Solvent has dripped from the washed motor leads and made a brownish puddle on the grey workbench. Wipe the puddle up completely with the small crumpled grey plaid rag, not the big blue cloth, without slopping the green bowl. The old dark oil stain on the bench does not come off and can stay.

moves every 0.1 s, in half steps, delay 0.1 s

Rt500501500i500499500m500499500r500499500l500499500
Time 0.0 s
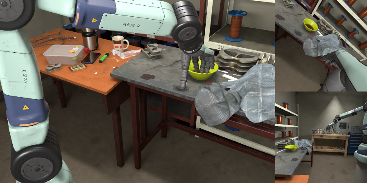C532 R539602437500600500555500584096t515488623i521606624m504606625r487607622l472604602e439527381

R506502511t500511501i500489501m500489500r500489500l500492504
R514506528t500513503i500494502m500496500r500494500l500496502
R527512550t500508501i500494501m500496500r500496500
R536516570t500503501i500499500m500499500r500496500l500497502
R548522588t501520500i500488501m500493500r500496500
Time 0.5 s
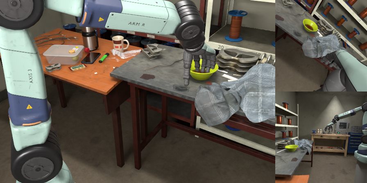C532 R542604443500600500555500584085t515499625i521597626m504600625r487600622l472600605e443527383

R552524601t500499499i500498499m500495500l500501500
R557526609t500512500i500495500m500496500l501499501
R558526612t500489499i500504499m500499500
R558528612t500493499m500501500
R559528610m500501500
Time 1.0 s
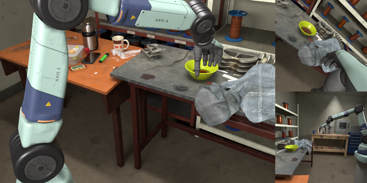C532 R555610468500600500555501584076t515503625i521593626m504594625r488596622l473596606e463533396

R557532609
R557536609
R557542609
R557546605
R556554603
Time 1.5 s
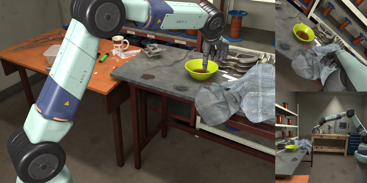C532 R568618492500600500555500584081t515499624i521594626m504595625r488596622l473596606e480546413

R552560599
R548568596
R547576590
R543588581
R540598573
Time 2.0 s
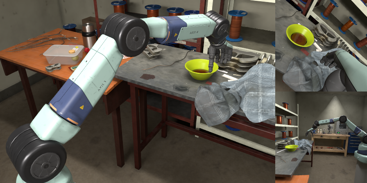C532 R579633512500600500555501584081t515499624i521594626m504595625r488596622l473596606e493568429

R532600559
R525596548
R515584533
R511572522
R506554513
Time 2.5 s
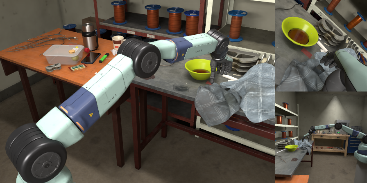C532 R584653522500600500555500584081t515499624i521594626m504595625r488596622l473596606e499587437

R505540509
R503526505
hold
hold
hold
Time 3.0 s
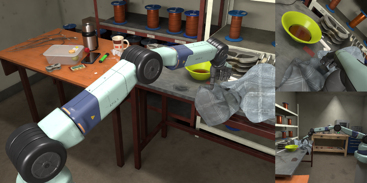C532 R585659524500600500555500584081t515499624i521594626m504595625r488596622l473596606e500591438

hold
R506514503
R513534510
R518554513
R516562513
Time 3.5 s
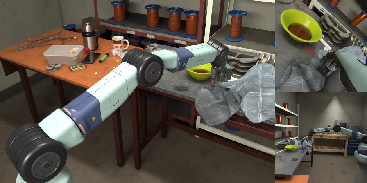C532 R586663525500600500555500584081t515499624i521594626m504595625r488596622l473596606e502597439

R511558508
R505548505
R502532502
R500520500
R500512500
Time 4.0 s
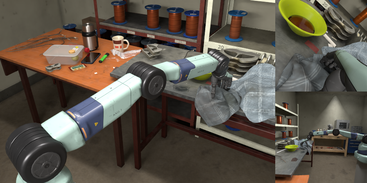C532 R588673526500600500555500584081t515499624i521594626m504595625r488596622l473596606e504606440

R500508500
R500508500
R500508500t500502500m500499500r500499500l500498501
R500510500t500512500i500489500m500488500r500488500l500481503
R500508500t500512500l500487503
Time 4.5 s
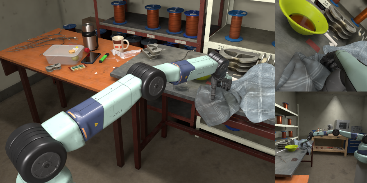C532 R588675526500600500555500584080t515500624i521594626m504595625r488595622l472595607e504607440

R500508500t500512500i500490500m500488500r500489500l500490501
R498510500t500511500i500489500m500488500r500488500l500490500
R498510500t500511500i500489500m500488500r500488500
Rt500510500i500489500m500488500r500488500l500489500
Rt500510500i500487500m500488500r500488500l500489500
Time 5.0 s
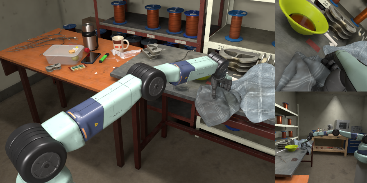C532 R588675526500600500555499584043t515517625i521575626m504574625r488573622l472572610e504607440

Rt500510500i500486500m500488500r500487500l500490500
Rt500511500i500487500m500488500r500494500l500494500
Rt500512500m500495500r500494500l500497499
Rt501503499i500496499r500494500l500495500
Rt502521494i499486496m500494498r500491500l500493500
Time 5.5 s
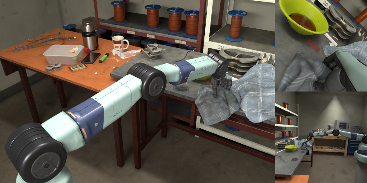C532 R588675526500600500555500584019t514527625i521560626m504562625r487560622l472561609e504607440

Rt504535485i499478492m500488496r500492499l500493500
Rt505540481i499477490m501487495
Rt505533481i499479489m501490495l501497500
Rt505534480i498478489m501490495r500498500
Rt506534480i499477489m500489495r500498500l500498500
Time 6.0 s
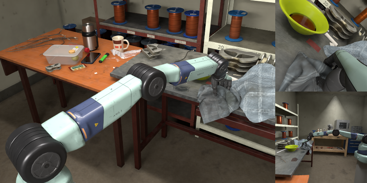C532 R588675526500600500555499584001t515539622i520555625m505556624r487552621l473554610e504607440

Rt506535480r500497500l500498500
Ri498475488m500488495l500497500
Rt505536480m501487495r500497500
R498510500t505536479i497474488l500498500
Rt505537478m502487494r500498500l500498500
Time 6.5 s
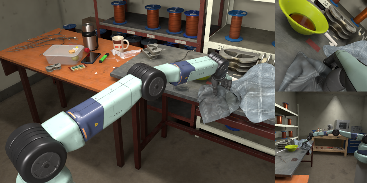C532 R588675526501600501555499584000t516538622i522554625m504554625r487548621l472551610e504607440

Rt505538478i497473487
Rm501487494r500499500
Rt505539478
Ri497473486m499486493
Rt505540477
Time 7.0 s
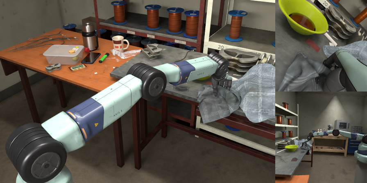C532 R588675526501600501555499584001t516538623i521553626m506553625r487547621l472549610e504607440

R498494502
R493482503
R489462504500500500500i497472486
R485434508502500498500t505540477
R478410515505500497500
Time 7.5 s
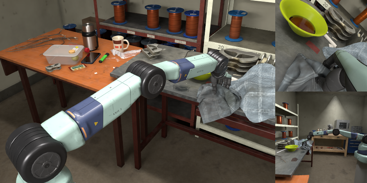C532 R587671527500600500555500584000t516538623i521553626m506553625r487547621l472549610e503605440

R466394523505500497500t505541476m499486493
R451392533505500497500i497471485
R435398545505500497500
R419416555505498497500
R408436563505500497500
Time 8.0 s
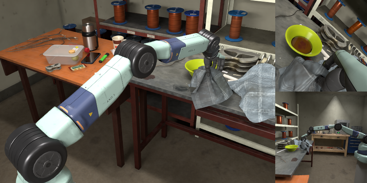C532 R577649533503600504555495583000t516538623i521553626m507553626r487547621l472549610e496588441

R399460570505500497500
R394478573505500497500
R392490575505500497500
R392496577507500497500
R392504577
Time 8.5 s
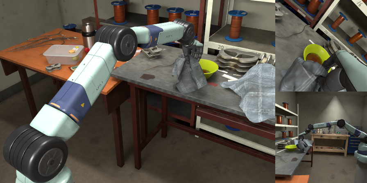C532 R555642549506600508555490583000t516538623i521553626m507553626r487547621l472549610e482577446

R392514575507498497500
R394528571
R401546568507500497500
R410566562505500497500
R423588553505500497500
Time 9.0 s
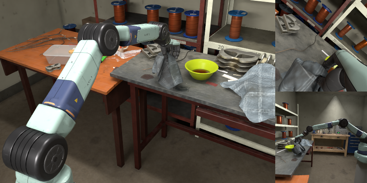C532 R532647566508599512554486583000t516538623i521554627m507553626r487547621l472549610e468577455

R439598542505500497500
R457600530507500497500
R471588520
R482574512505500497500
R489556506
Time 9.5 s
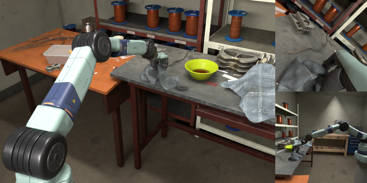C532 R521669574510598516554481582000t516538623i521554627m507553626r487547621l472549610e460588463

R493538503
R495522503
hold
R498506500m498485492
hold
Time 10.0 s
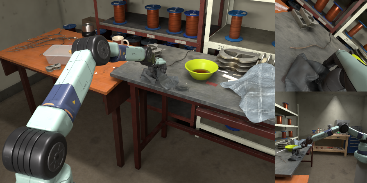C532 R520674574511598517553480582000t516538623i521554627m507553626r487547621l472549610e459591465

hold
Rt506541476
hold
R501502506
R504504517
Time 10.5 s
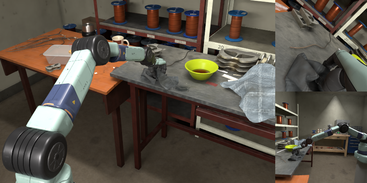C532 R519674574511598517553480582000t516538623i521554627m505553626r487547621l472549610e459591465

R500504530
R486504540
R469502546
R455504546
R448504539i497470485
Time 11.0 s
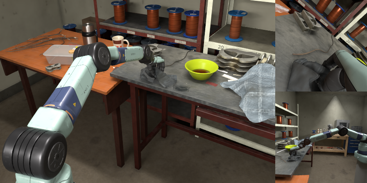C532 R516675583511598516553480582000t516538623i521554627m505553626r487547621l472549610e458600468

R443504530
R439506517
R440506497t506542475
R443506477
R452504458
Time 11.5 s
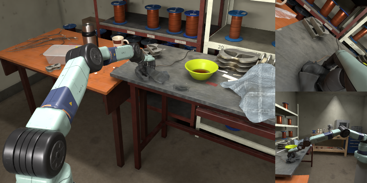C532 R504675585511598517553480582000t516538623i521554627m505553626r487547621l472549610e449598469

R467506447
R487506439
R507506438
R527506443
R544506450
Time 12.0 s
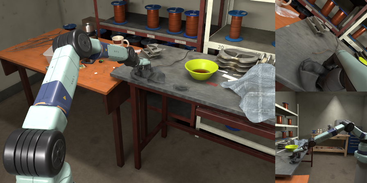C532 R501675574511598517553480582000t516538623i521554627m505553626r487547621l472549610e444585466

R555506456
R560506466
R564506479
R563506497
R560506519
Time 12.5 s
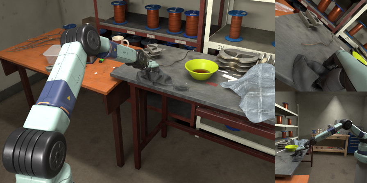C532 R511675568511598517553480582000t516538623i521554627m505553626r487547621l472549610e452582463

R549506538
R535506552
R516506555
R494506556
R474506553
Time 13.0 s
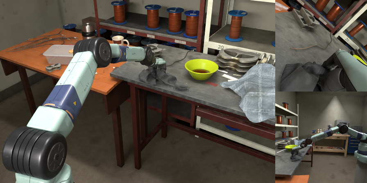C532 R519675578511598516553481582000t516538623i521553627m505553626r487547621l472549610e460596466

R456506548
R445506540
R441506532
R437506517
R438506497
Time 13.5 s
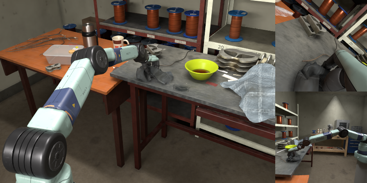C532 R510675586511598516553480582000t515538623i521554627m505553626r487547621l472549610e456602469

R443506475
R454506459
R467506447
R487506439
R509506439
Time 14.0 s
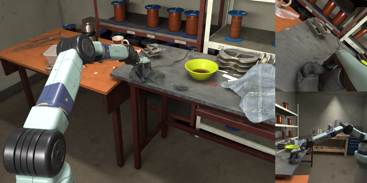C532 R500675580511598517553480582000t516538623i521554627m505553626r487547621l472549610e446592468

R529506444
R545506454
R558506466
R563506483
R560506505
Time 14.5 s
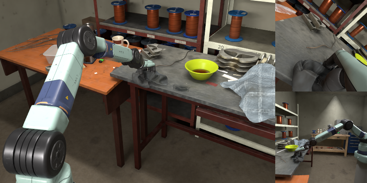C532 R507675570511598517553480582000t516538623i521554627m505553626r487547621l472549610e449583464

R547506523
R530506533
R514506530
hold
R501506508
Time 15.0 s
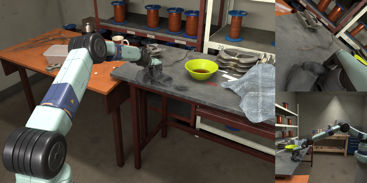C532 R514675575511598516554480582000t516538623i521554627m505553626r487547621l472549610e456589465

hold
hold
hold
R502486498
R507470495500502500500
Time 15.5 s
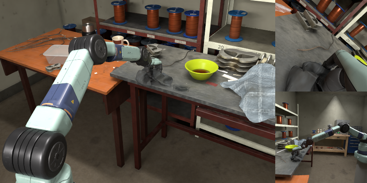C532 R514675576511598516553480582000t516538623i521554627m505553626r487547621l472549610e457590465

R513442492500504500500
R520422489
R531402482500506502500
R542394474498506502500
R560396464498508502500
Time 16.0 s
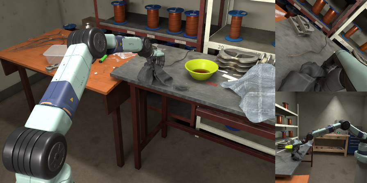C532 R519658572511598516557481580000t516538623i521554627m505553626r487547621l472549610e458581461

R573408456498506502500
R587428448498508502500
R596448441498506502500
R602468436498506502500
R609482433498506502500
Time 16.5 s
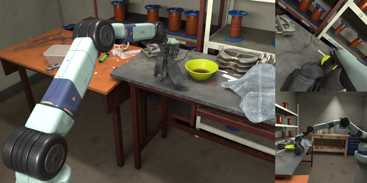C532 R538643561510599514561483578000t516538623i521554627m505553626r487547621l472549610e467573453

R609492435498508502500
R609496433498508502500
R609500433498508502500
R609502431500508502500
R609510435500506502500
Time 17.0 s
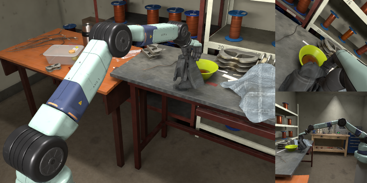C532 R562642546510599512565485574000t516538623i521553627m505553626r487547621l472549610e481575446

R607518435498506500500
R604534439498506500500
R598552440498508502500
R587572446500508502500
R573586456500508502500
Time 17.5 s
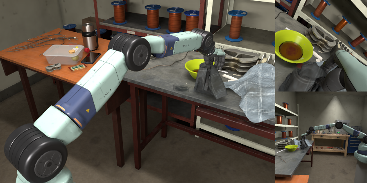C532 R583648534509599510569486571000t515538623i521553627m505553626r487547621l472549610e492582442

R556590466500506500500
R540588476498506500500m500484492
R525574483
R518558490
R511540494500502500500t506543475
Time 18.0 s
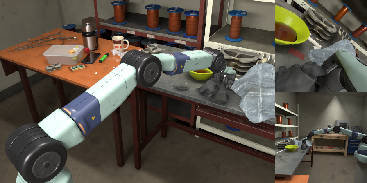C532 R593668527509599509572487568000t515538624i521553627m505553627r487547621l472549610e500597440

R507528497i496470484
R502514498500502500500
hold
R500502500
hold
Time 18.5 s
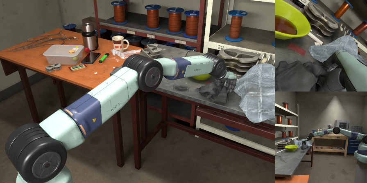C532 R594671526509599509573487567000t515538624i522553627m505553627r487547621l472549610e501600441

hold
hold
hold
hold
hold
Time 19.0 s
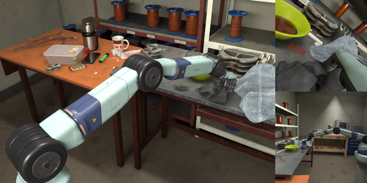C532 R594671526509599509573487567000t515538624i522553627m505553627r487547621l472549610e501600441

hold
hold
hold
hold
hold
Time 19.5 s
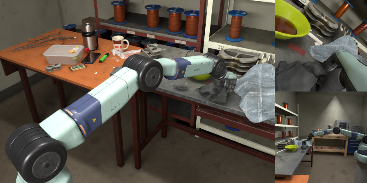C532 R594671526509599509573487567000t515538624i522553627m505553627r487547621l472549610e501600441

hold
hold
hold
hold
hold
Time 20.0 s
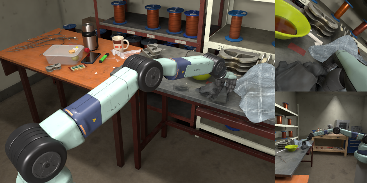C532 R594671526509599509573487567000t515538624i522553627m505553627r487547621l472549610e501600441

Rt506542476i496471485
Rt503527487i497485493m500496496r499510502l497509502
Rt500494500i499512500m499517500r498526503l497526503
Rt500469501i500530500m499530500r500538500l501531501
Rt501463501i502534499m500532499r500528499l501528498
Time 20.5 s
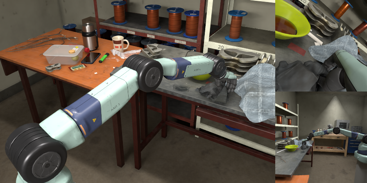C532 R594671526509599509573487567017t515533624i520564627m504567627r486570624l469571613e501600441

Ri501527498m500521498r502514498l501516497
Rt500488499i500510498r501508499l501511497
Rt500498499r501505499
Rt500501500m500501500l502503499
hold
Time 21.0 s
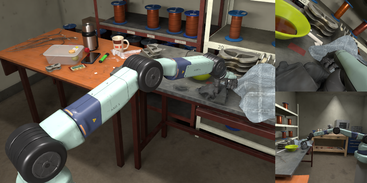C532 R594671526509599509573487567068t515505624i521589625m504588625r488588622l472590609e501600441

hold
R500498500
hold
hold
R500498500
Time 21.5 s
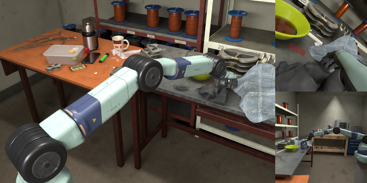C532 R594671526509599509573487567068t515506624i521589625m504588625r488589621l473590609e501600441

R500488500
R500474500
R500456500
R500440500
R498420498
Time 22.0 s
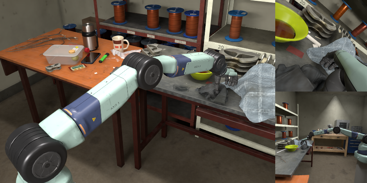C532 R594666526509599509573488567068t515505624i521589625m504588625r488589621l473590609e501598440

R495402491
R485390478
R475384462
R465396448
R460418442
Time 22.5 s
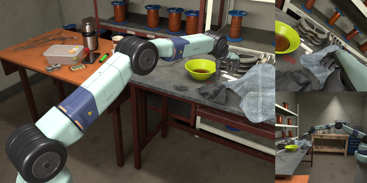C532 R591642521510599509573487567068t515505624i521589625m504588625r488589621l473590609e495578435

R462444444
R469464453
R480482469
hold
hold
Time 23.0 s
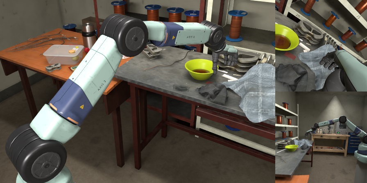C532 R584634512509599509573487567068t515505624i521589625m504588625r488589621l473590609e489563428

hold
hold
hold
hold
hold
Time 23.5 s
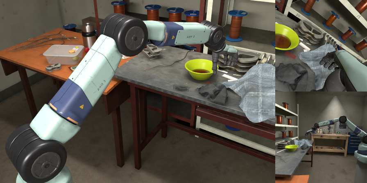C532 R584633512509599509573487567068t515505624i521589625m504588625r488589621l473590609e489563428

hold
hold
hold
hold
hold
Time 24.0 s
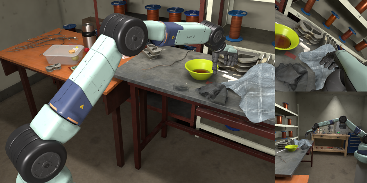C532 R584634512509599509573487567068t515505624i521589625m504588625r488589621l473590609e489564428

hold
hold
hold
hold
hold
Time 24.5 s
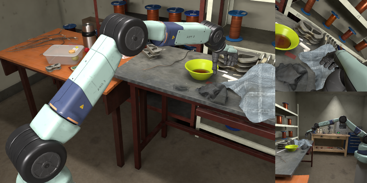C532 R584634512509599509573487567068t515505624i521589625m504588625r488589621l473590609e489564428

done
